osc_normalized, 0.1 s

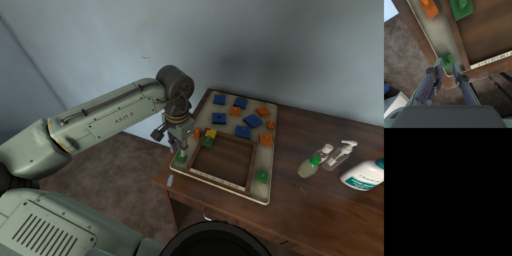R 528 175 67, 0 0 -100, -44 -90 0, 23. Base. Camera 231 27 517, 65 23 -73, 34 -94 0

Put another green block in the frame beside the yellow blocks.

[0.000, -0.006, -0.003, -0.002, -0.001, -0.004, 0.62, 0.000, 0.000, 0.000]
